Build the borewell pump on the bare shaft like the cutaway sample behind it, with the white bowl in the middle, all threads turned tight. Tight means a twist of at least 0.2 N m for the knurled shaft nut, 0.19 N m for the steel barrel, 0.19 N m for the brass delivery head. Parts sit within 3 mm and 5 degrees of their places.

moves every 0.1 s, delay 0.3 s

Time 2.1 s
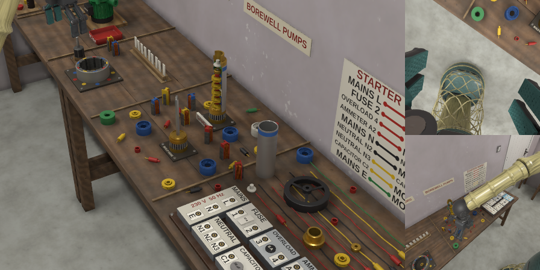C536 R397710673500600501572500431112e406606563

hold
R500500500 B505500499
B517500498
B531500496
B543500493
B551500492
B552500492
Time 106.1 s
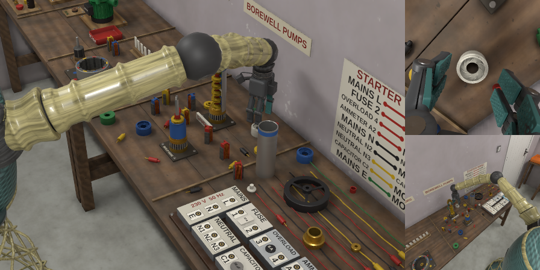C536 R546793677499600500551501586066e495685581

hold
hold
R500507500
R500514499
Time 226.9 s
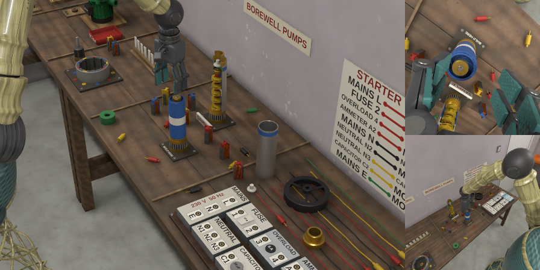C536 R473749659500600500422500563066e401608612

R477503515500482501500
R477506515500482501500
R478508514500482500500
R480510513501483500500
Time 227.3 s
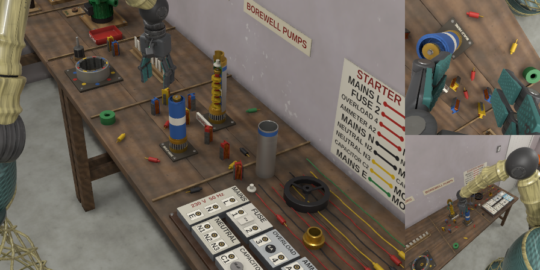C536 R464748665501600500410501544066e398606610

R480512512501482501500
R481514511500482501500
R483515511500482500500e510505505
R482515512500482500500
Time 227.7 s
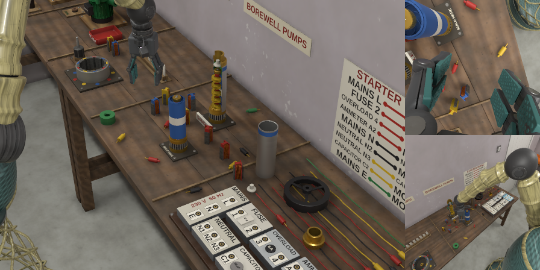C536 R454751671501600500402501518066e398607611

R482514512500482501500
R482514511500483501500
R483515511501483500500
R482515511501482500500
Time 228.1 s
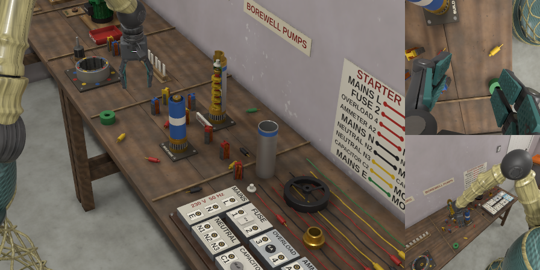C536 R445759677501600500401500487066e402609614

R482515511500482500500
R481516512500482500500
R481516512500482501500e509510509
R480516512500482501500e510510509
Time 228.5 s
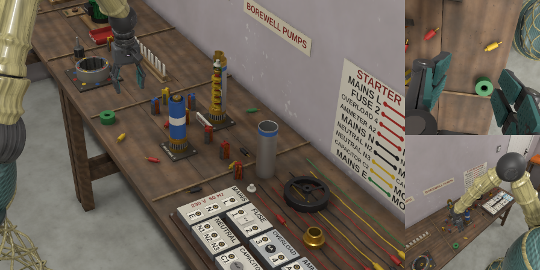C536 R439764681500600500407500464066e404612618

R481516512501483500500
R480518512501483500500
R479519513500482500500
R481522512500482500500e513517514
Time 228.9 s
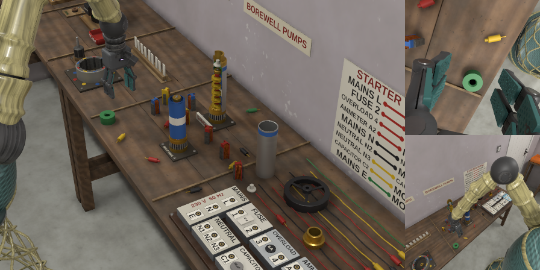C536 R429772687500600499422500437066e407617623

R483526511500484501500e517520515
R487530508501491501500e509521519
R490532506501497500500e502521521
R494526503e505518515
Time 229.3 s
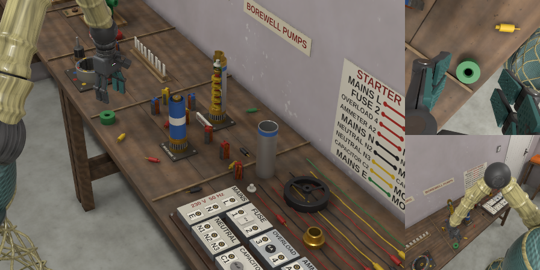C536 R422779692501600499439500421066e409623629

R498517501e509513508
R500508499e507507503
R500502499
hold
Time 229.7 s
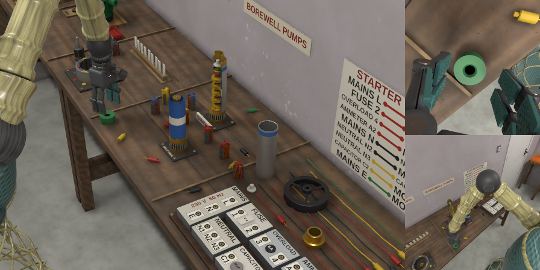C536 R416794696500600500449500414066e412632637

hold
R500507502
R499513503
R497516503
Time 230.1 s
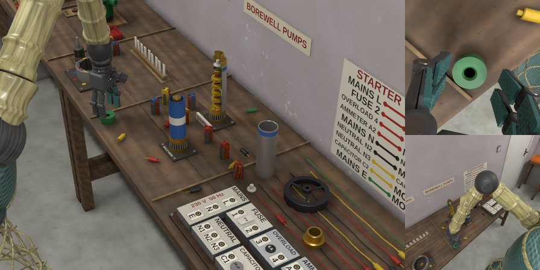C536 R416796696500600500449500414066e414634638

R498515503
R499512501
R500509500
hold
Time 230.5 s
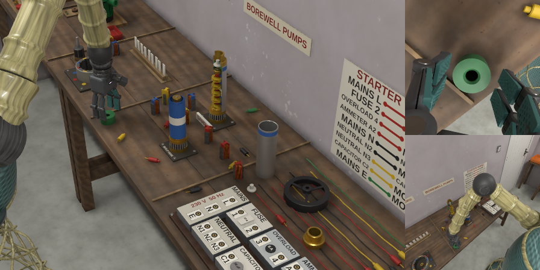C536 R416801697500600500449500414066e413637641

R500501500
hold
hold
R500500500500500500460
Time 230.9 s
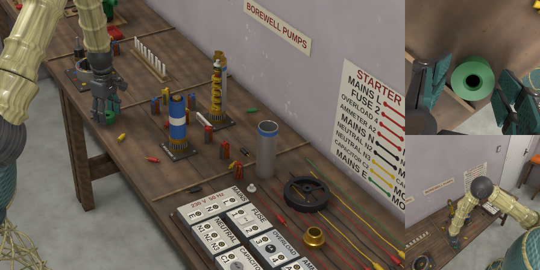C536 R416805697500600500449500414066e413640643

R500500500500500500460
R500500500500500500460
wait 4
R499500500500500500460
R499500500500500500490
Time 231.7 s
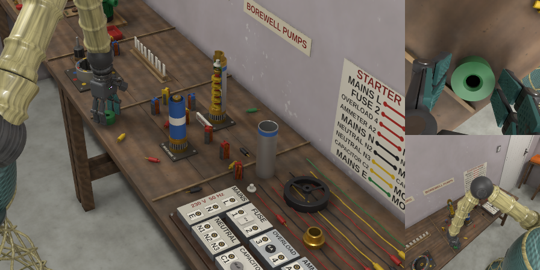C536 R416805697500600500449500414066e413640644

R500500500500500500490
R500493500500500500490
R500483500
R500471500
R500463499e503476478
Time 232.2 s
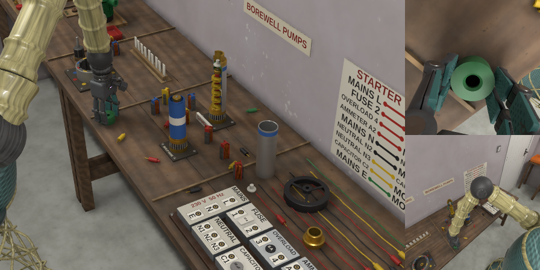C536 R416805697500600500449500414050e413640644

R504459498e506474473
R510459494e508475471
R518463489
R527468483
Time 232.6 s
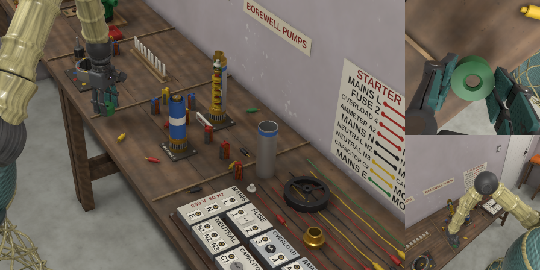C536 R416796697500600501449501414050e413632637

R533472479
R537475476e523484466
R538476475e524486465
R538477475e521488465
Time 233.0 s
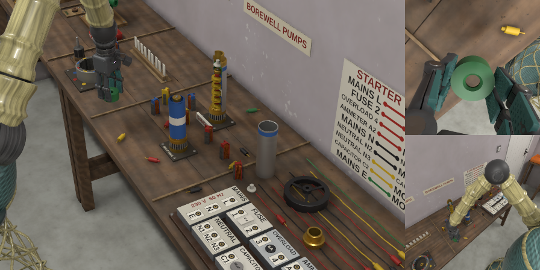C536 R423777692500600501449501414050e417622624

R538477476e518489466
R538477476e517490466
R538477476e516491465
R538477476e516492465
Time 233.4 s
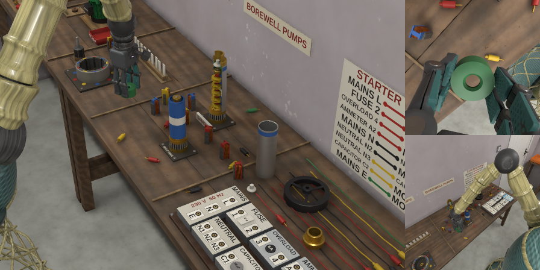C536 R437768683500600501449500414050e427615608

R538476476e514493465
R538476476e513494466
R536478477e512496468
R532480479e510497472
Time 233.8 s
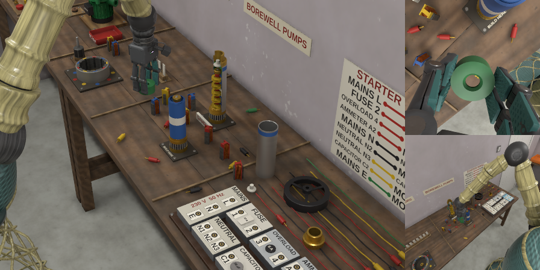C536 R454758672500600501449500414050e435611592

R527488482e509499479
R523497486e509502487
R516507491e508505496
R507513496e506505503
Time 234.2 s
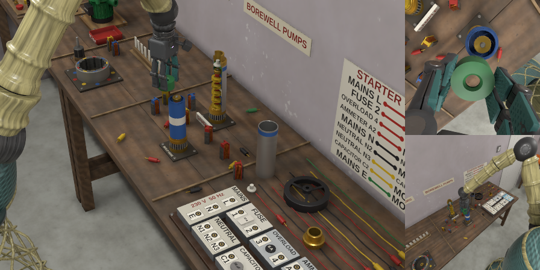C536 R472747660499600501449500414050e441609577

R501511499e503503506
Re501501504
R499500500
hold
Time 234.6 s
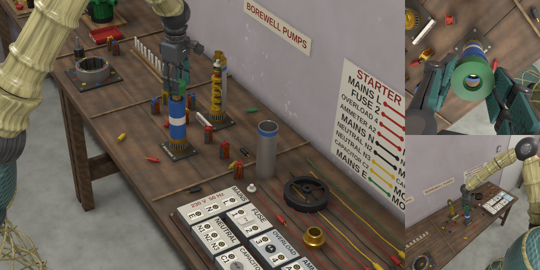C536 R479749655500600500449500414050e445611574

hold
R499504500
R497508500
R498510500
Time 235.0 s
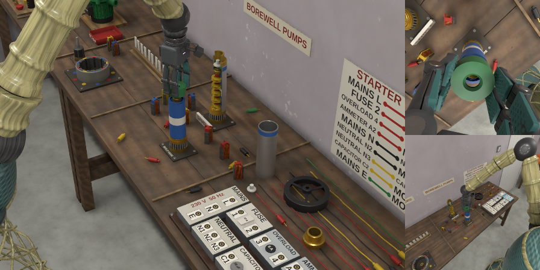C536 R479750655500600500449500414050e445611574

R499509500
R499509500
R499508500
hold
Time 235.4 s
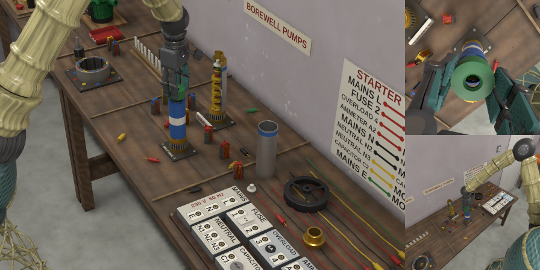C536 R478752655500600500449500414050e445612576

R500502500
hold
hold
R500502500500500500511
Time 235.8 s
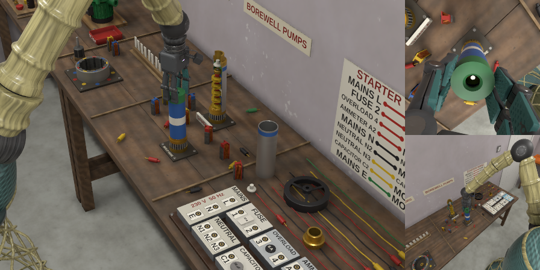C536 R478756655500600500449500414050e446613578

hold
hold
R499499500
R499493500
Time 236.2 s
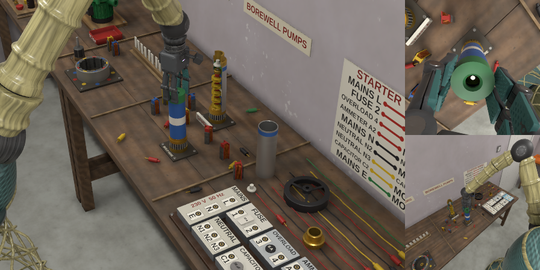C536 R478756655500600500449500414057e446613578

R499483500e496494490
R502476498e495493484
R507476494500501500500e496493483
R513486488500503500500e501496484
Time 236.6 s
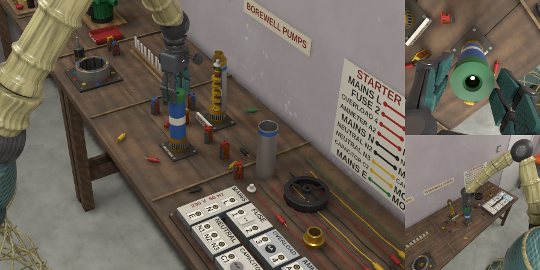C536 R478755655500600500449500414062e446612578

R521500482500505500500e507501486
R528511475499506500500e512506488
R533515470499507500500e515508487
R535517467500509500500e515508487
